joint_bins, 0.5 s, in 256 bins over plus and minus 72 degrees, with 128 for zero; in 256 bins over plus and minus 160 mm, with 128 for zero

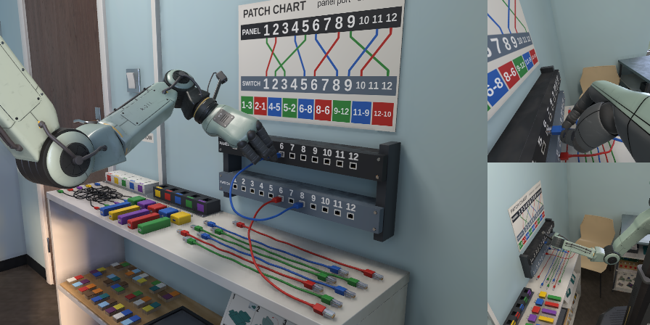R joints -86 28 86 -53 -94 121, 313 628 229, 38 58 -72, 84 -55 0, 0, tips 18 46 148, 22 64 150, 8 52 87, -13 48 77. Torso joints 701. Base. Camera 698 -254 411, -45 87 -20, 89 45 0

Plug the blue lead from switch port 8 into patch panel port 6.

128 130 125 128 129 129 0 129 134 124 129 123 124 129 128 123 128 129 124 128 128 128 128
